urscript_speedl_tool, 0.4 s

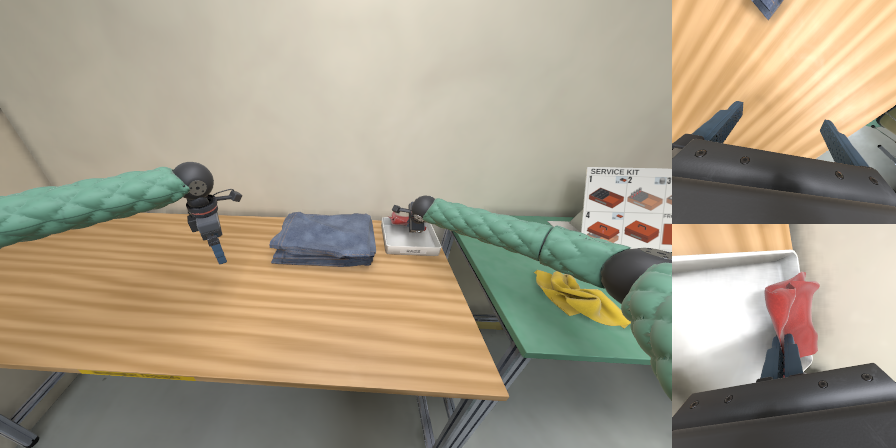R 309 583 887, 4 73 68, 4 -68 73, 4. L -333 453 571, 1 100 9, 45 8 -89, 109. Base. Head 3 33. Camera 1454, 0 55 83, 100 0 0

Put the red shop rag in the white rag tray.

speedl(in_tool([0.000, -0.032, -0.006, 0.03, 0.00, 0.00]), a=5) # right
rq_move(249) # right
speedl(in_tool([0.000, 0.000, 0.000, 0.00, 0.00, 0.00]), a=5) # left
rq_move(3) # left
set_base([0.000, 0.000, 0.000])
set_head([0.00, 0.00])
